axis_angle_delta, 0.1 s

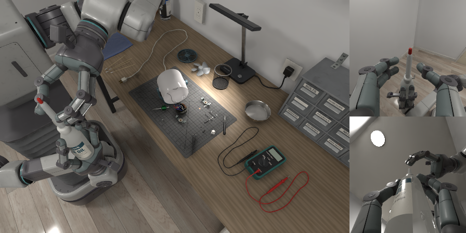R 579 119 417, 1 -2 100, -50 87 2, 26, tips 0 -19 145, 12 25 145, -12 23 147. L 576 130 495, 47 -81 -34, -86 -50 0, 37, tips 0 27 145, 12 -26 146, -12 -27 147. Camera 896 172 801, -46 33 -82, 61 79 -3

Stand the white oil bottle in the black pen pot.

right position: 0.0 0.0 0.0; gripper: 1.1; thumb: 0.0 1.4 -0.5; index: 0.0 -0.4 -0.1; middle: 0.0 -1.6 -0.5
left position: -0.1 0.0 0.0; gripper: 2.8; thumb: 0.0 -0.5 0.0; index: 0.0 0.5 0.0; middle: 0.0 0.5 0.0
